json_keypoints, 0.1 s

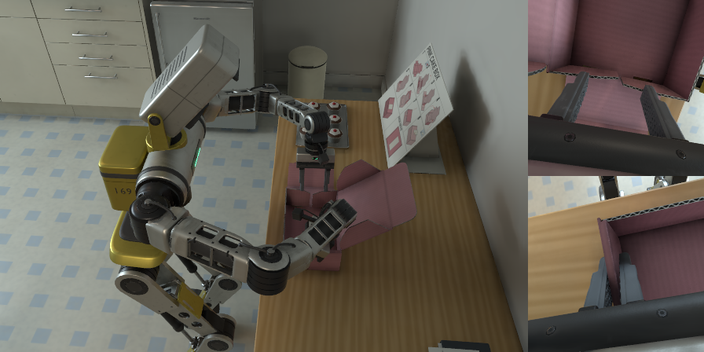R 387 -110 49, -49 -1 -87, -3 100 1, 10. L 426 135 84, 2 -27 -96, -100 -2 -1, 61. Base. Camera 377 -956 1140, -7 73 -68, 100 9 -1
{"right": {"points": [445.6, -108.6, 154.0, 387.3, -124.5, 49.3, 386.4, -94.7, 49.5]}, "left": {"points": [423.7, 168.0, 199.9, 385.2, 134.4, 84.0, 466.1, 135.9, 85.0]}, "base": [0.0, 0.0, 0.000]}

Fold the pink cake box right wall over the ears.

{"right": {"points": [444.3, -108.7, 150.8, 385.3, -123.9, 46.6, 384.2, -98.2, 46.7]}, "left": {"points": [424.7, 167.1, 188.8, 384.2, 135.1, 72.9, 466.4, 136.8, 72.9]}, "base": [-0.1, 0.0, 0.000]}
